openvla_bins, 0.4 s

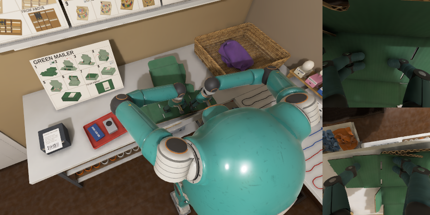R 225 -12 1109, -8 42 90, -94 27 -21, 74, tips 0 -46 146, 12 46 147, -12 46 146. L 78 12 1120, -3 41 91, -94 30 -17, 45, tips 0 31 129, 12 -31 130, -12 -31 130. Base. Camera 936, 2 -56 -83

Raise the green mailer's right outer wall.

141 68 105 111 132 124 101 128 140 118 128 121 122 128 121 124 128 128 128 128 128 128 99 128 128 128 128 128 128 128 128 128 128 128 128
